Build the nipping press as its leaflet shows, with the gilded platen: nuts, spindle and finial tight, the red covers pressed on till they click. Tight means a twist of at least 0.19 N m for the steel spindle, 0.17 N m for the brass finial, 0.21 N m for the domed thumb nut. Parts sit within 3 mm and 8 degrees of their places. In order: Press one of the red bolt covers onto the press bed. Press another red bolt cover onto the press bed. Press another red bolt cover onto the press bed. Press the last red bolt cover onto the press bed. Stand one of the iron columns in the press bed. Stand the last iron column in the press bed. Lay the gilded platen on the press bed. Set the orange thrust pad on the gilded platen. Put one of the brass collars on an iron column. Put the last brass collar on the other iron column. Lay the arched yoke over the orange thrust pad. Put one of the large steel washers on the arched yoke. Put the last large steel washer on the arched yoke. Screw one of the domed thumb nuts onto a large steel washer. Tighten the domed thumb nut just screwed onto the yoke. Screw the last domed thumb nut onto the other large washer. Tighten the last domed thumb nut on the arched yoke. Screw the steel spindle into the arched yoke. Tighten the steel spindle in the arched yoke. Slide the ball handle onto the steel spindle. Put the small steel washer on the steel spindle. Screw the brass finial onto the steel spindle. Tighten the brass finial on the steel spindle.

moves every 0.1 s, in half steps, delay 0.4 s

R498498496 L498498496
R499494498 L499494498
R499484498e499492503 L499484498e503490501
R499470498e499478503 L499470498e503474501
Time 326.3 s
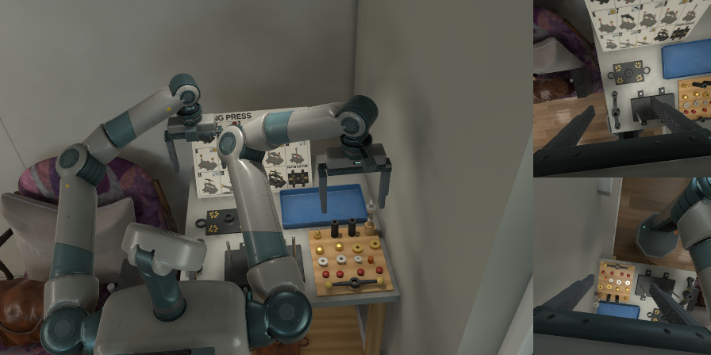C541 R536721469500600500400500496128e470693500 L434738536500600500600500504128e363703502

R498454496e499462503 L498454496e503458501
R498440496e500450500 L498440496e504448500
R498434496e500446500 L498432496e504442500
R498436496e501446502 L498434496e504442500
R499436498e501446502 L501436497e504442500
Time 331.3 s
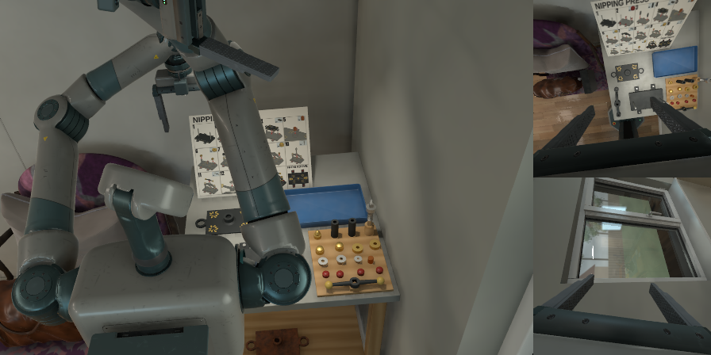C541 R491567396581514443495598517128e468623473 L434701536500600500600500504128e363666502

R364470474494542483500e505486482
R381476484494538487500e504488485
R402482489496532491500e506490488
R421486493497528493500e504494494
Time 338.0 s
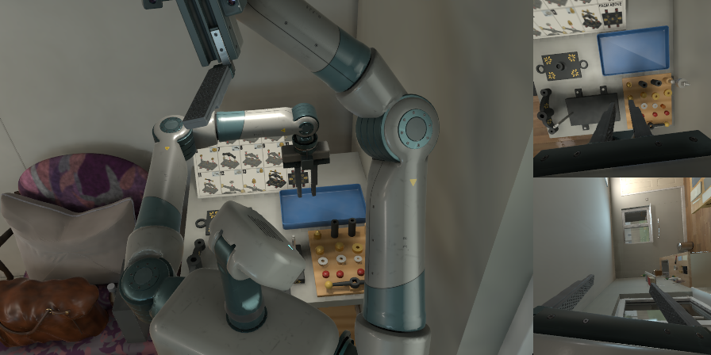C541 R474553353486492401521597489128e541617406 L513758522500600501600500507030e428690508

hold
hold
hold
hold
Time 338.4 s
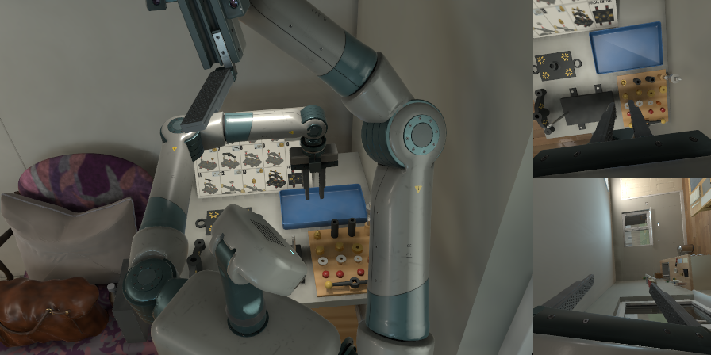C541 R473553353484491402522597488128e543617403 L516759520501600501600499505030e432690508

hold
hold
hold
hold
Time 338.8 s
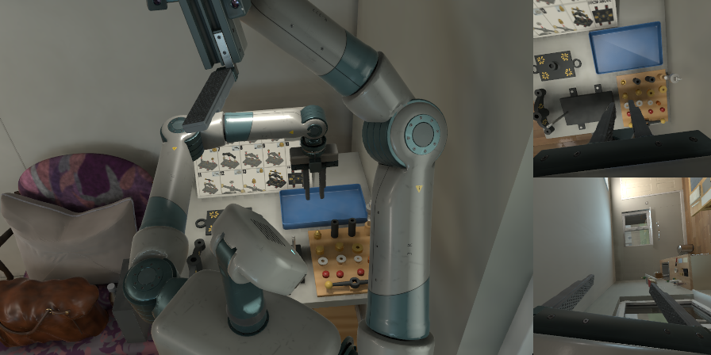C541 R474553352484492402521597488128e543617403 L517758520501600501600499505030e432690508

hold
R502500494 E506500
E528499
E560498
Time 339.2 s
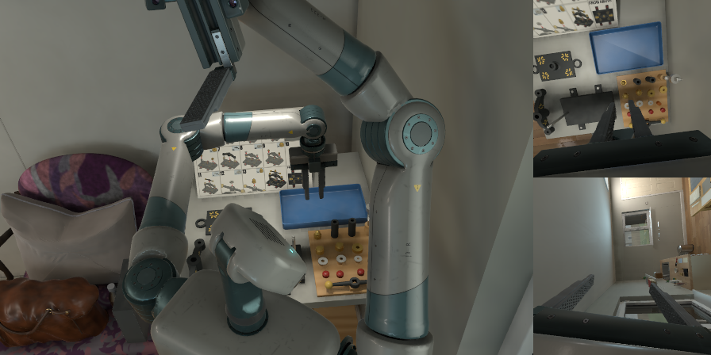C541 R473553353484491402522597488128e543617403 L516759520501600500600499505030e432690508

E593496
E615496
E622495
E613496
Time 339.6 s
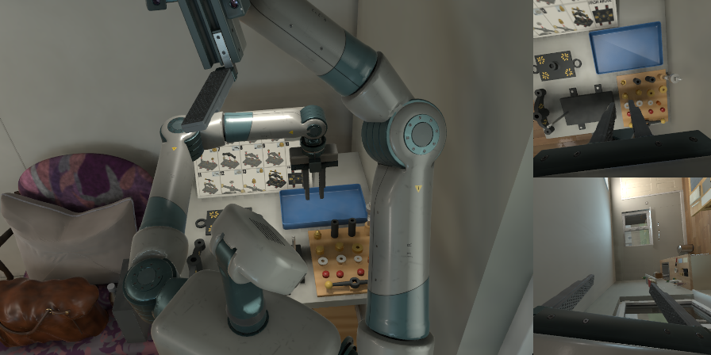C541 R473553352484491402522597488128e543617403 L516758520501600501600499505030e432690508

E587497
E552498
hold
hold
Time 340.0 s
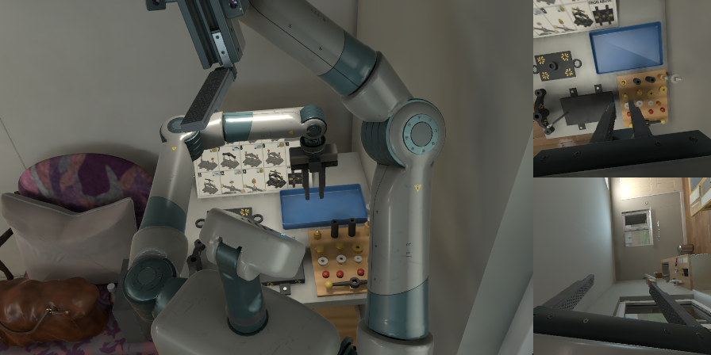C541 R473553352484491402522597488128e543617403 L516759520501600501600499505030e432690508

hold
hold
hold
hold
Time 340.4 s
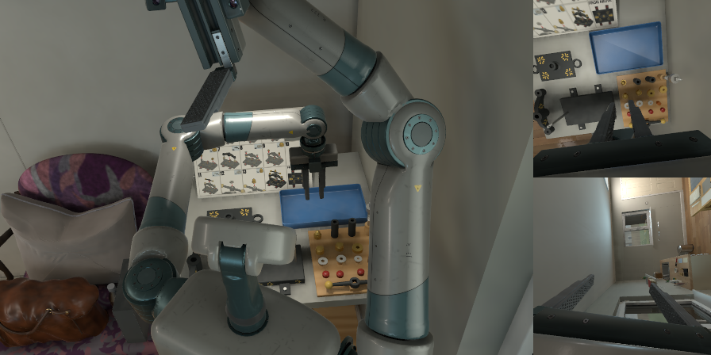C541 R473553352484491402522597488128e543617403 L516759520501600501600499505030e432690508

L501512487
L504528474500502500500
L507556457500506500500
L512576444500510500500
L514592433500512500500
L514602425500512500500
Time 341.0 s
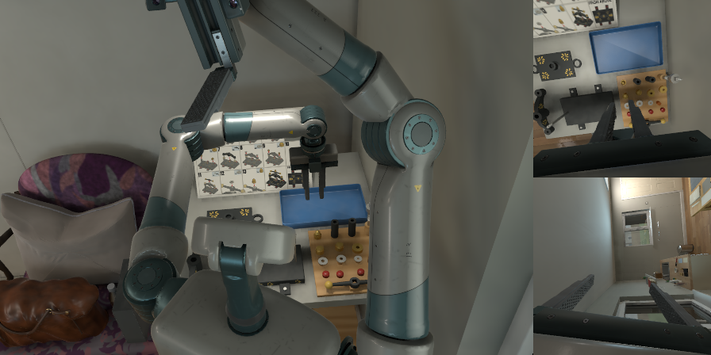C541 R473553352484491402522597488128e543617403 L517759520501600501600499505030e432690508

L513608423500514500500
L513610421500514500500
L515610421498514500500e534558498
Re501502504 L515608423498514500500e536560496
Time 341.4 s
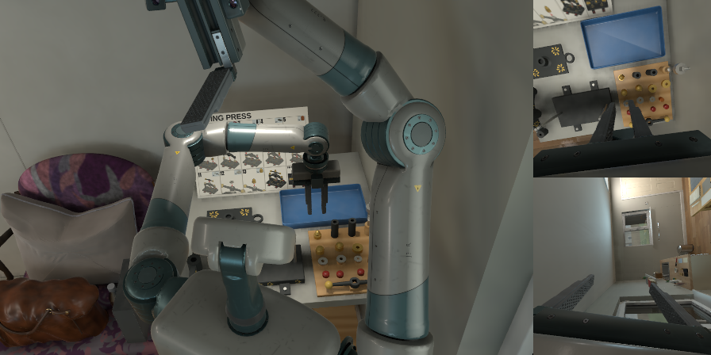C541 R473553352484492402522597488128e543617403 L518772511500600501600500500030e434698509

L513602429498512500500
L511590438500510500500
L508572453
L505552468
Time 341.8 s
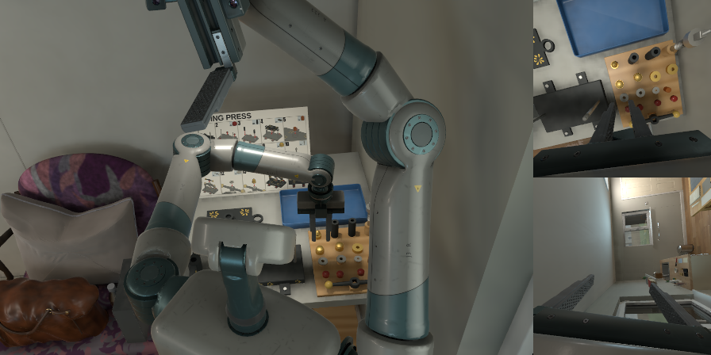C541 R473553352484492402522597488128e543617403 L520787501500600500600500493030e437705509

L504530481
hold
hold
hold
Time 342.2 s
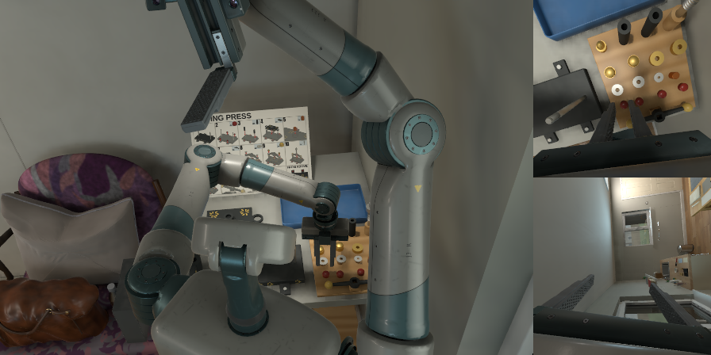C541 R473553352485491402522597488128e543617403 L522804490500600500599500487030e442715507

hold
L500504498
L500510498
L500516498
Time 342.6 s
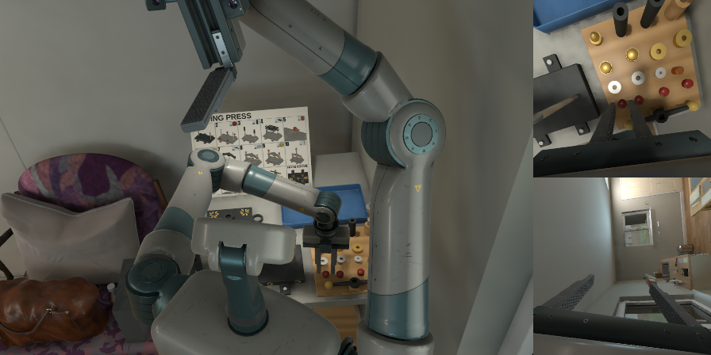C541 R473553352484491402522597488128e543617403 L522807489500600500599500487030e443717507

L502520498
L502520498
L502516498
hold
hold
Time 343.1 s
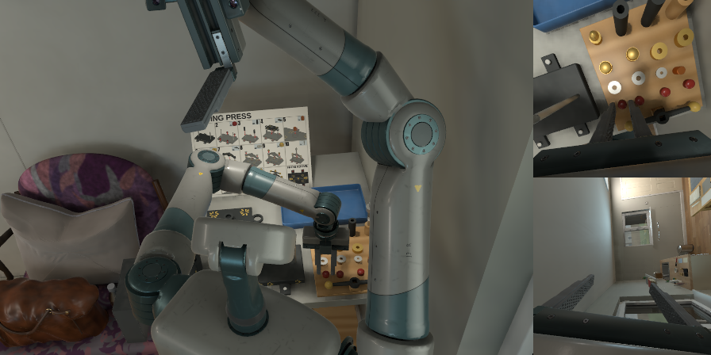C541 R473553352484491402522597488128e543617403 L522808489500600500599500487030e443717507

hold
hold
L500498498500500500470
hold
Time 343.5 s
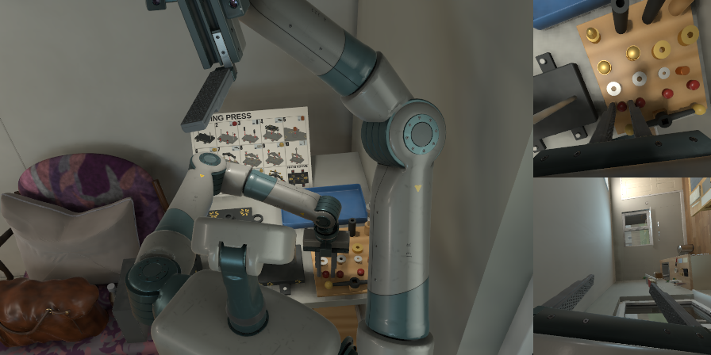C541 R473553352484491402522597488128e543617403 L522811489500600500599500487030e443719507

hold
hold
L497490495
L488476492500498500500
L466466485500494500500
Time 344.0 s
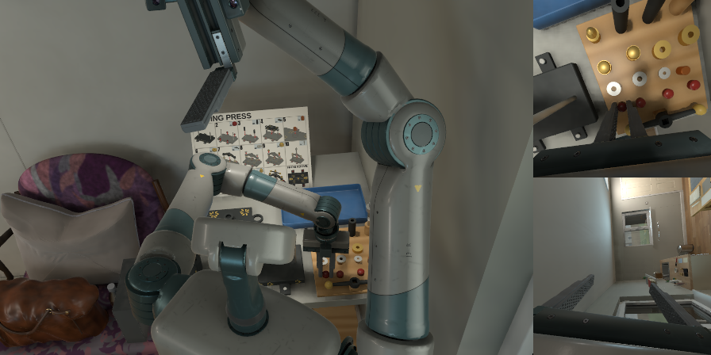C541 R473553352484491402522597488128e543617403 L522811489500600500599500487020e443719507

L433462474500488500500
L403468462500484500500
L384478457500480500500
L379490455500480500500e400490500
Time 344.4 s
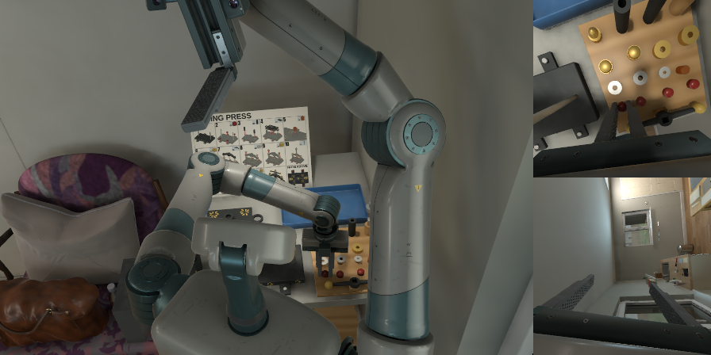C541 R473553352484491402522597488128e543617403 L521809489500600500599500488020e442719507

L386502458498480502500e407496496
L408512465498484502500e425504494
L439522473e449518493
L465522483e470520494
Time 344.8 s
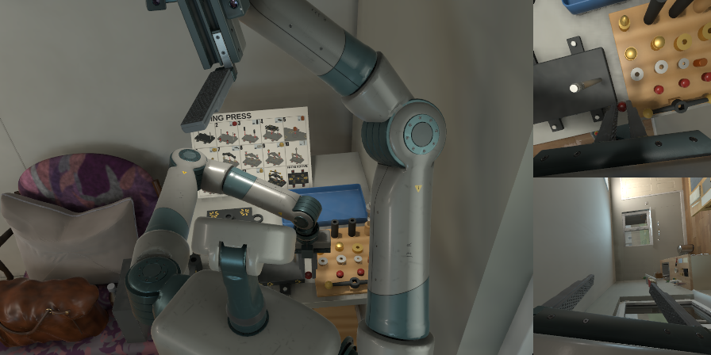C541 R473553352484491402522597488128e543617403 L506805483501600500600499496020e430716508

L483514489e487512497
hold
hold
hold
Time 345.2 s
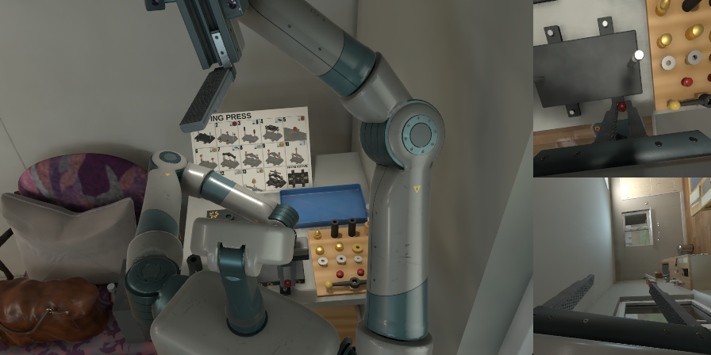C541 R473553352484491402522597488128e543617403 L492808478500600500600500505020e416717507

hold
L500502498
L498508498
L498512498
L500514498
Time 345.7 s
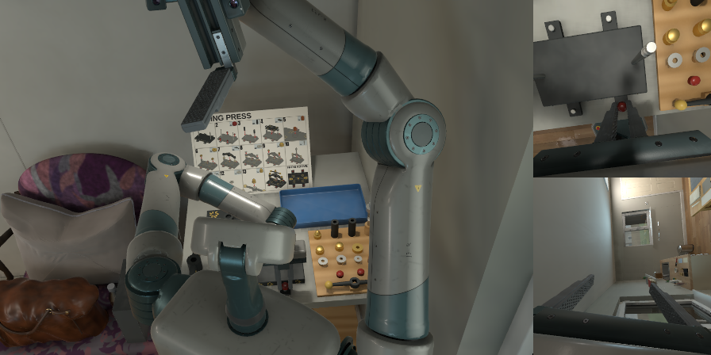C541 R473553352484491402522597488128e543617403 L491809478500600500600500505020e415718507

L500516498
L500516498
L500514498
L500512498
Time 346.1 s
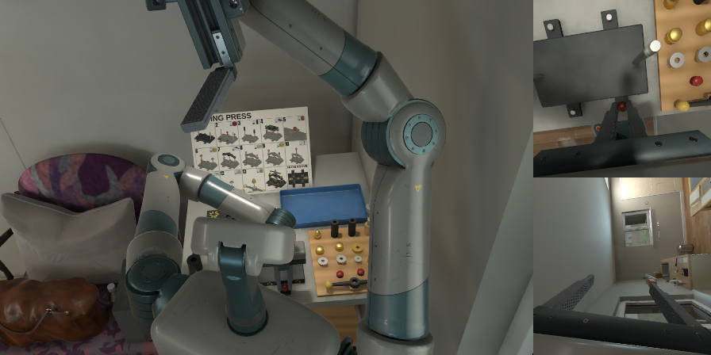C541 R473553352484491402522597488128e543617403 L491810478500600500600500505020e415719507

hold
hold
L500506498
L500502498
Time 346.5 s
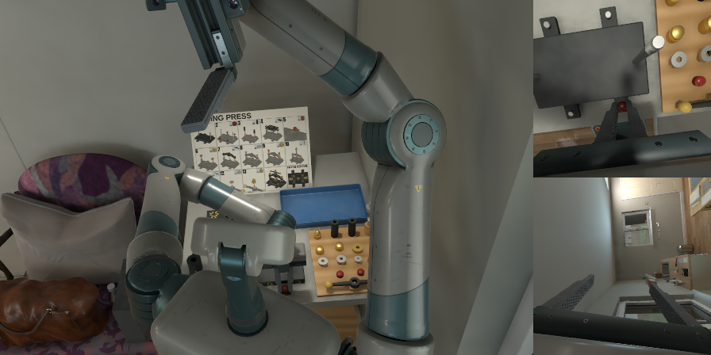C541 R473553352484492402522597488128e543617403 L491812478500600500600500505020e415720507

hold
hold
hold
L500498498
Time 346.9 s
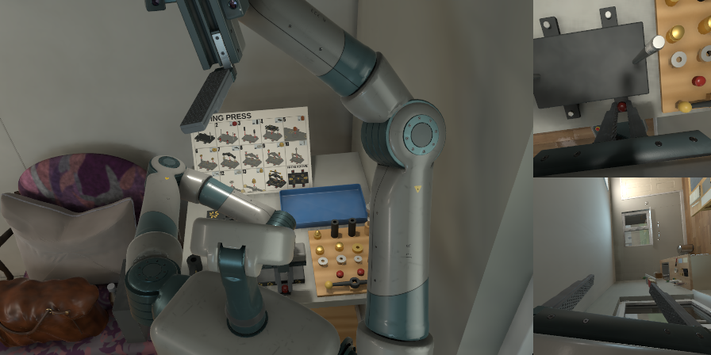C541 R473553352484491402522597488128e543617404 L491812478500600500600500505020e415720507

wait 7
L500498498500500500510
hold
hold
hold
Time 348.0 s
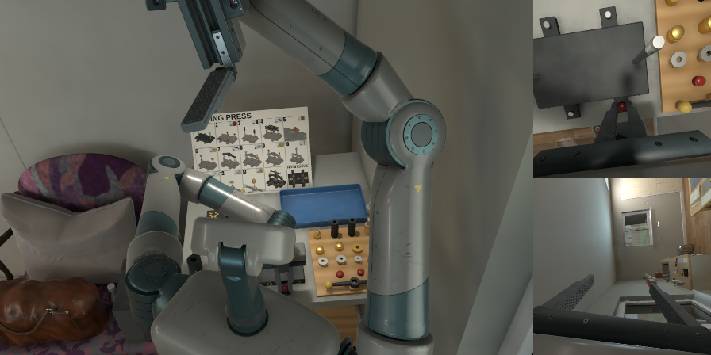C541 R473553352484491402522597488128e543617403 L491812478500600500600500505020e415720507

hold
L503486497
L506470499502500500500
L526452504502496500500
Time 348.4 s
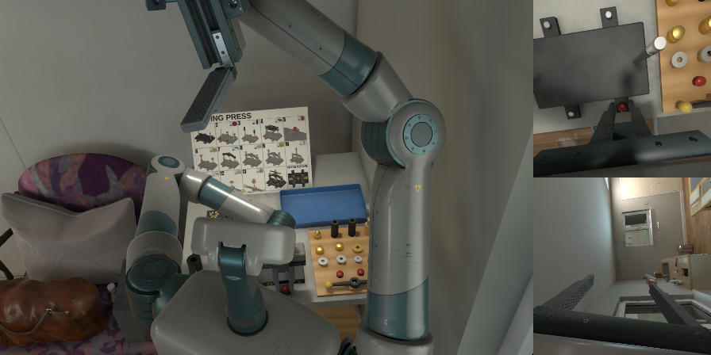C541 R473553352484491402522597488128e543617403 L491812478500600499600500505030e415720507

L556440512502492500500
L591446521500488500500
L616462525500486500500
L632484530500484502500
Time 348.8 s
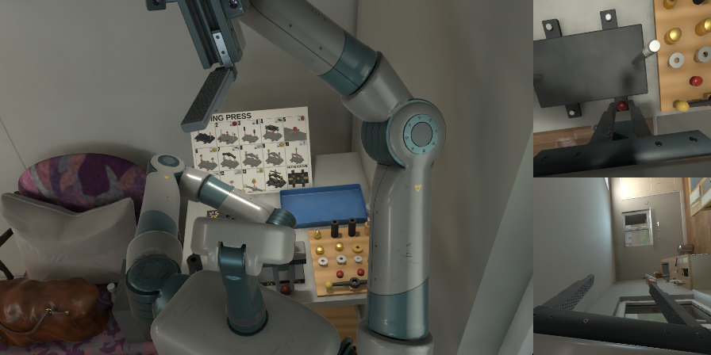C541 R473553352484491402522597488128e543617403 L491809478500600500600500505030e415719507

L640498530500484500500
L634510529500484500500e619512490
L623518526502486498500e610512486
L599520521502490498500e589516484
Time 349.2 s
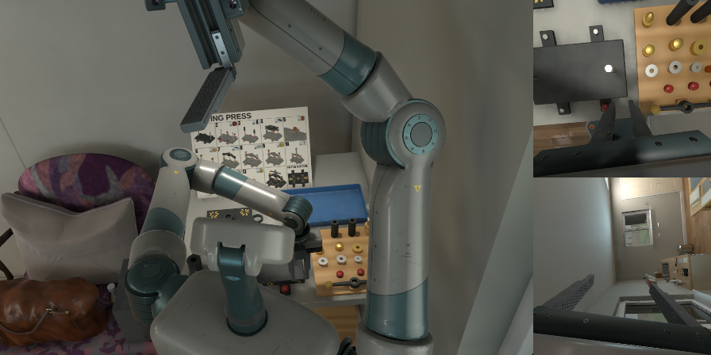C541 R473553352485492402522597488128e543617403 L505802482500600500599500511030e425715508

L571522515e562518486
L543516509
L521512503502498500500
hold
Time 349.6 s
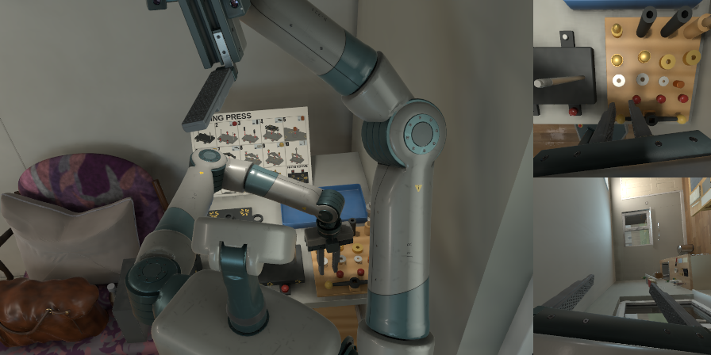C541 R473553352484492402522597488128e543617403 L526804487499600500598501520030e444717507

L502500498
hold
hold
hold
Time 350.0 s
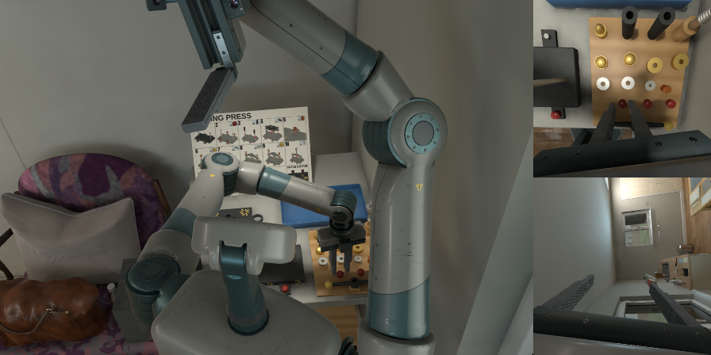C541 R473553352485491402522597488128e543616404 L533807488500600500598500521030e452719505

hold
L500504498
L500512498
L500518498
L500520498
L500518498
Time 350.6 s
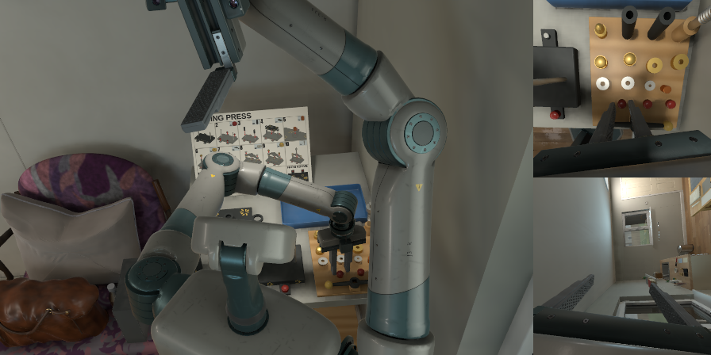C541 R473553352484491402522597488128e543616404 L533807488500600500598500522030e453719505

L499516496
hold
hold
L502500498
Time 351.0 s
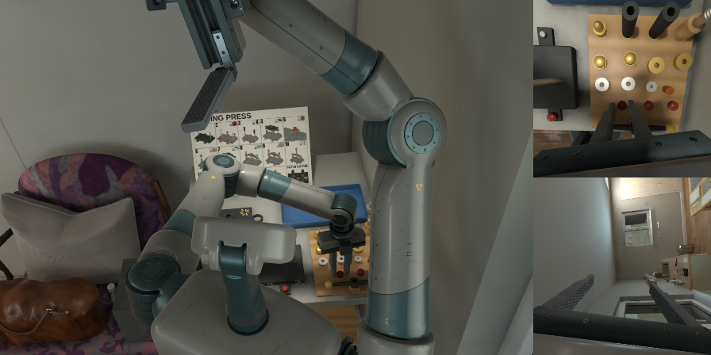C541 R473553352484491402522597488128e543616404 L533810489500600500598500522030e453720505

hold
hold
L500498498500500500470
hold
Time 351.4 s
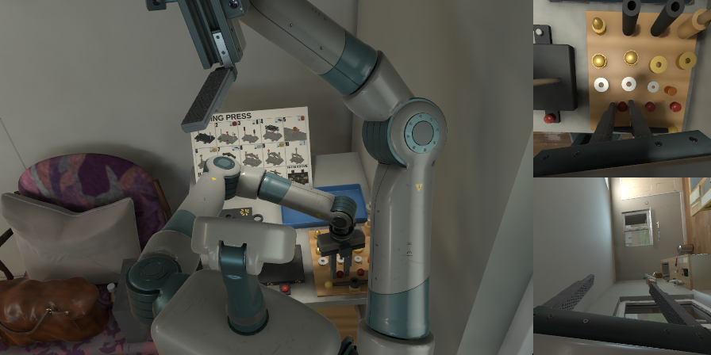C541 R473553352484491402522597488128e543616404 L533811488500600500598500522030e453722505

hold
hold
L493492495
L482480494
L455470490500504500500
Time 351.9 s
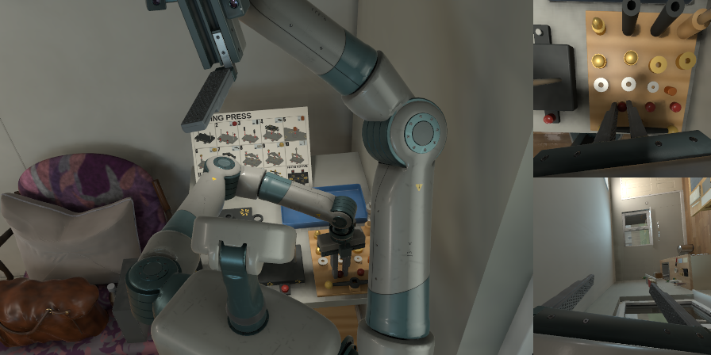C541 R473553352484491402522597488128e543616404 L533811488500600500598500522021e453722505

L421468485500506500500
L389472480500508500500
L368478477500510500500
L357482475500510500500
L355486473498510502500
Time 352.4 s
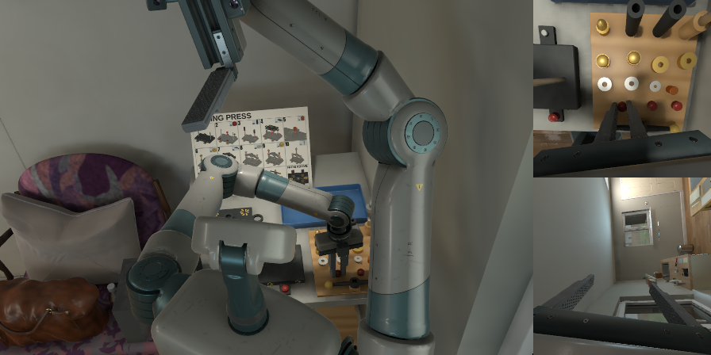C541 R474553352484491402522597488128e543616404 L530809488500600500598500521021e450720506

L353490474498512502500e366484495
L353494474498512502500e364486488
L353498474498512502500e362486480
L352502472500510502500
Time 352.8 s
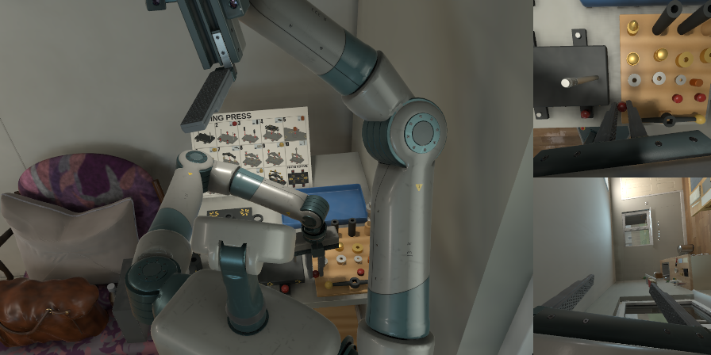C541 R473553352484491402522597488128e543616404 L508805485501600501599499516021e426717508

L360506472500510502500
L369510474500508502500
L395514479500506500500
L425520484
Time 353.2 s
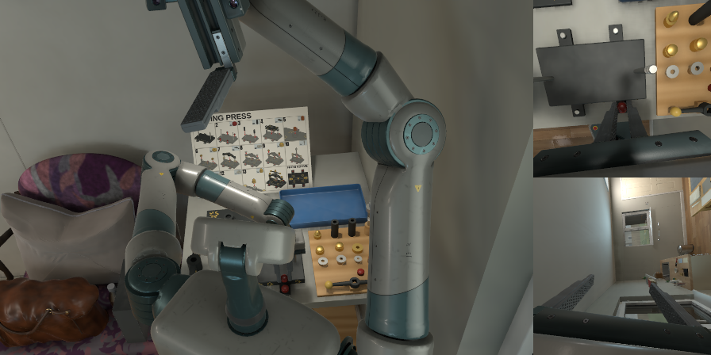C541 R473553352484491402522597488128e543617403 L488805481501600501600499510021e410715507

L455520490
L478512495
L491504496498500502500
hold
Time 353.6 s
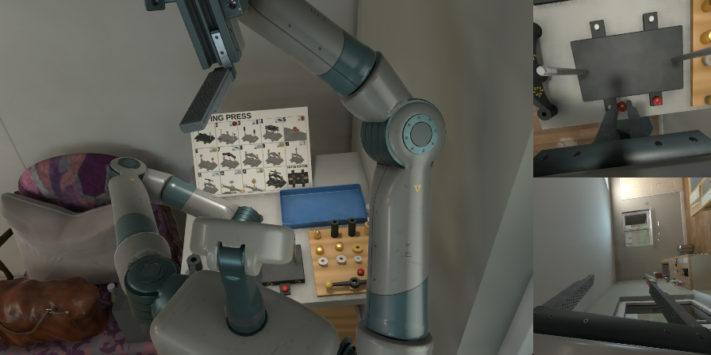C541 R473553352484491402522597488128e543617403 L467806478501600501600499505021e389715500

hold
hold
hold
L500502498502500500500
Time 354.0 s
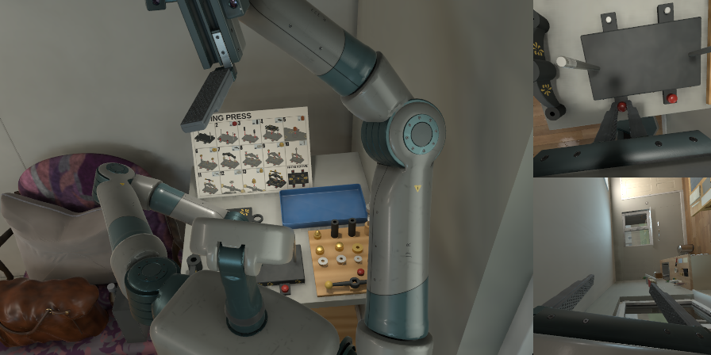C541 R473553352484491402522597488128e543617403 L461809477500600500600500505021e383716498

L500506498
L499512496
L501514496
L502516498
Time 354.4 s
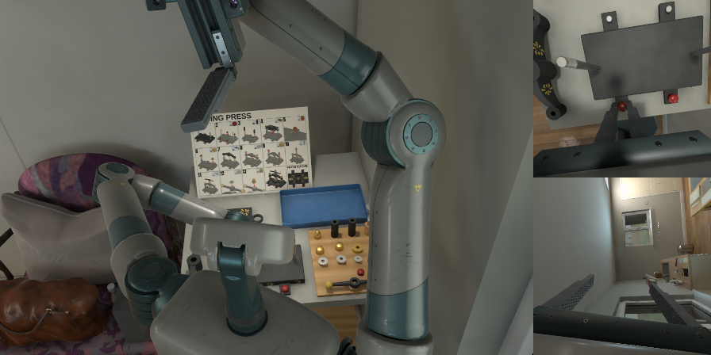C541 R473553352484491402522597488128e543617403 L461809477500600500600500505021e383716498

L502516498
L502520498
L502522498
hold
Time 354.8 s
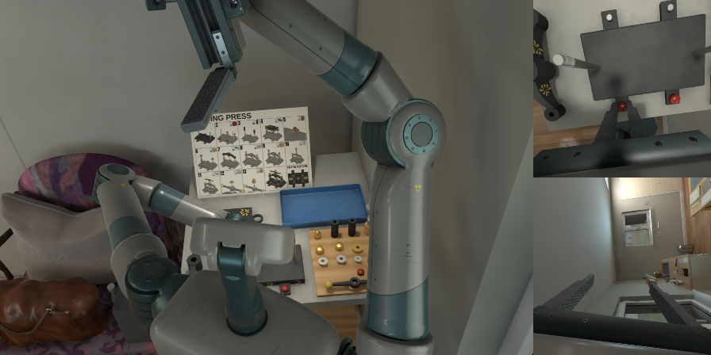C541 R473553352484492402522597488128e543617403 L461810477500600501600500505021e383717498

hold
L498506498
L498502498
L498500498
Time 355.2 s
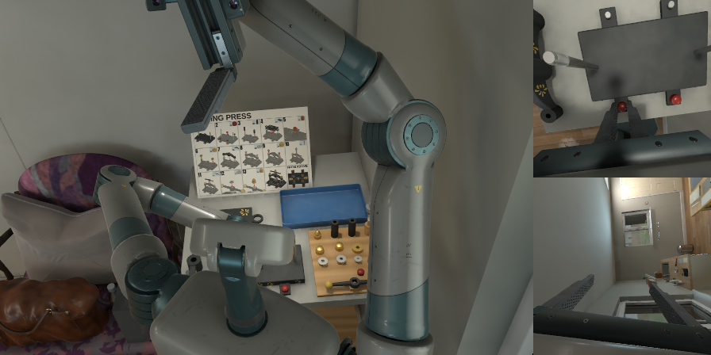C541 R473553352484492402522597488128e543617404 L461812477500600501600500504021e383718498

hold
hold
hold
L500498498
